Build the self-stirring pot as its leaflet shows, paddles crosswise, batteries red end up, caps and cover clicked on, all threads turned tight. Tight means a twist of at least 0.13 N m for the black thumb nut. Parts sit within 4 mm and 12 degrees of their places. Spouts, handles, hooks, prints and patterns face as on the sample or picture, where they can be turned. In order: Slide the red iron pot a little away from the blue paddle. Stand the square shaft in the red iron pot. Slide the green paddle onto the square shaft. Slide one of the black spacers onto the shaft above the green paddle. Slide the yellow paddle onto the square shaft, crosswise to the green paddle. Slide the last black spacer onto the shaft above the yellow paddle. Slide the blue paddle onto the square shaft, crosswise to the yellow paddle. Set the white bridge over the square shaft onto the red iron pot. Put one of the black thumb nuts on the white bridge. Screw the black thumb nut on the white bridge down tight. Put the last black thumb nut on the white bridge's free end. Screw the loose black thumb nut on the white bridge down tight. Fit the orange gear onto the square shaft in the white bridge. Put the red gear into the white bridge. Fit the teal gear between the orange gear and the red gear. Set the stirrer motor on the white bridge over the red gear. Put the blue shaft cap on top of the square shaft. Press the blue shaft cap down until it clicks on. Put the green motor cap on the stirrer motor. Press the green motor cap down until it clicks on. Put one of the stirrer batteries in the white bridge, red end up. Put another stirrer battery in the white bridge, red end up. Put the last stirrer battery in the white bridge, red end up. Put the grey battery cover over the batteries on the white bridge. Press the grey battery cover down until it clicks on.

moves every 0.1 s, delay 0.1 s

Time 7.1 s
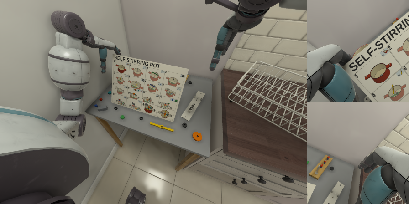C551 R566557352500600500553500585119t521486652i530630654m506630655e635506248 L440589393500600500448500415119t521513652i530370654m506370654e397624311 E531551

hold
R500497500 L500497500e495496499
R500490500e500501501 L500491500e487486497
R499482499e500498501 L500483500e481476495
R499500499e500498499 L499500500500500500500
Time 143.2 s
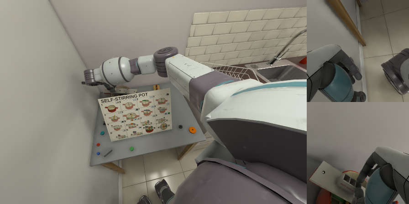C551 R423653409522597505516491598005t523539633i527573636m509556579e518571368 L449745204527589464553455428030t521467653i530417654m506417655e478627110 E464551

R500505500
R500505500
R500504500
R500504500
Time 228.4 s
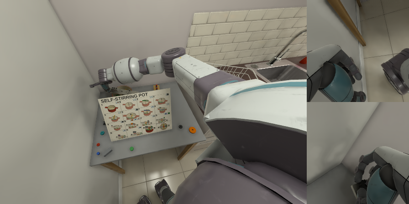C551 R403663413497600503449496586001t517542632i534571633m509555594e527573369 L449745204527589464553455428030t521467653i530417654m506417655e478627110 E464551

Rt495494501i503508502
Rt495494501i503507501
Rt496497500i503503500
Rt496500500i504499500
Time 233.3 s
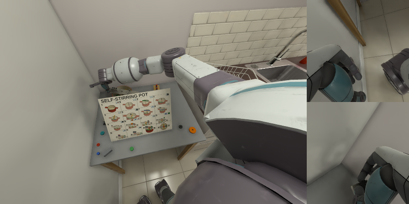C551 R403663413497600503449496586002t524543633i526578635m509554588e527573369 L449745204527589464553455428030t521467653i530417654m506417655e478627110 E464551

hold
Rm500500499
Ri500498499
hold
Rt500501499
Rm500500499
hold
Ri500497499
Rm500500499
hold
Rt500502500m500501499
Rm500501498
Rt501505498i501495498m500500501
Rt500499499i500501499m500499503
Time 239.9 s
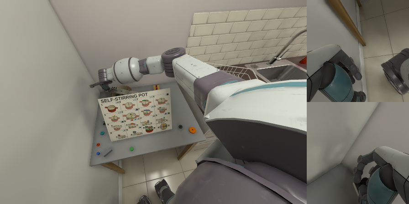C551 R403663413497600503449496586000t515551632i536568634m509555593e527573369 L449745204527589464553455428030t521467653i530417654m506417655e478627110 E464551

Rt504499499i496503500
Rt505499499
Rt505499499i497502500
Ri497501500
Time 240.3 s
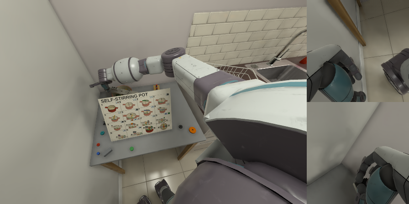C551 R403663413497600503449496586000t521550631i531571634m509555593e527573369 L449745204527589464553455428030t521467653i530417654m506417655e478627110 E464551

Rt500494501i497506501
Rt499492502i499508502
Rt498491501i500509501
Rt497495501i502505501
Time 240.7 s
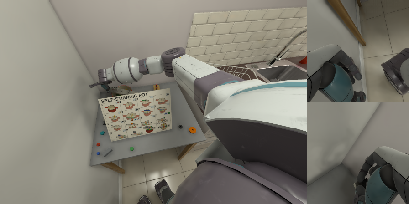C551 R403663413497600503449496586002t522544632i528577635m509555593e527573369 L449745204527589464553455428030t521467653i530417654m506417655e478627110 E464551

Rt493499500i506501500
Rt490504500i510496500
Rt489507500i510493500
Rt493507500
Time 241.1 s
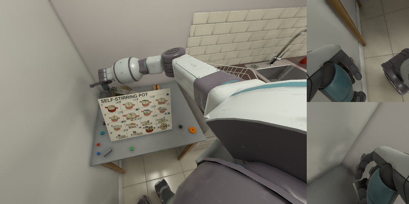C551 R403663413497600503449496586003t513543633i537578635m509555593e527573369 L449745204527589464553455428030t521467653i530417654m506417655e478627110 E464551

Rt499506499i500494499
Rt504507499i496494499
Rt506507499i495493499
Rt506504499i497496499
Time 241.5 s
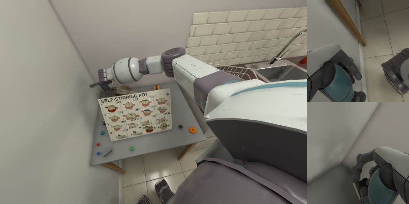C551 R403663413497600503449496586000t510550632i538570634m509555593e527573369 L449745204527589464553455428030t521467653i530417654m506417655e478627110 E464551

hold
hold
Rt503502499i499501500
hold
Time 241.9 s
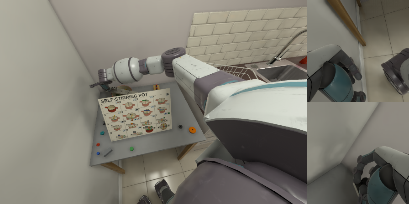C551 R403663413497600503449496586000t514551632i536567634m509555593e527573369 L449745204527589464553455428030t521467653i530417654m506417655e478627110 E464551

Rt502501499i499502500
Rt502501499
Ri499501500
hold
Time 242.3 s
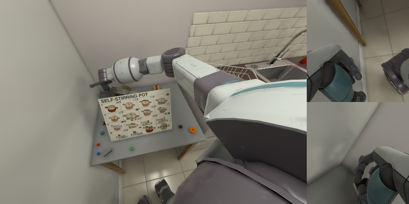C551 R403663413497600503449496586000t517551632i534569634m509555593e527573369 L449745204527589464553455428030t521467653i530417654m506417655e478627110 E464551

Rt496496500i502505501
Rt494494500i504507501
Rt494494500i504506501
Rt496497501i504502501
Rt497501500i503499500
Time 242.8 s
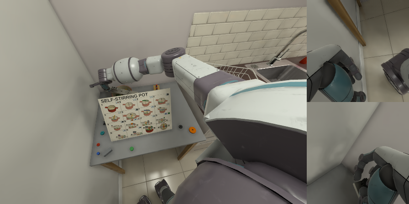C551 R403663413497600503449496586000t512546632i538575635m509555593e527573369 L449745204527589464553455428030t521467653i530417654m506417655e478627110 E464551

Rt497503500
Ri501498500
Rt500503500i499497500
Rt504505499i497495499
